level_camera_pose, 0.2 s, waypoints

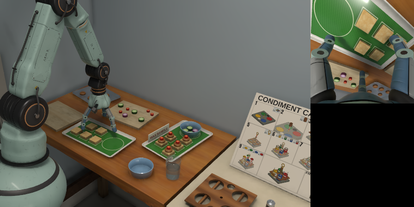R -216 810 1299, 0 100 0, -82 0 57, 141, tips 0 -79 148, 67 39 148, -69 40 148. Base. Camera 1663, 1 48 88, 100 -3 0
R446703575500600500418500557141t500500500i500500500m500500500 B500500500

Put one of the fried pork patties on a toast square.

R446703575500600500418500557142t500497499i503503499m498501499
